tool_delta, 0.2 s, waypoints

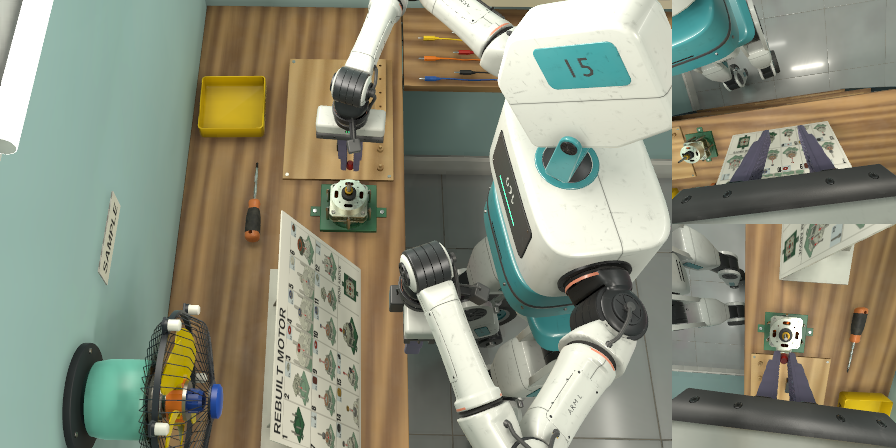R 22 1428 887, 0 100 1, -100 0 9, 14. L 121 1295 473, 0 100 0, -2 0 -100, 51. Base. Camera 1578, 0 89 46, 100 1 0

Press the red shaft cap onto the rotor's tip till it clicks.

R522500496500501492493 L500500500500500500500 B500500500
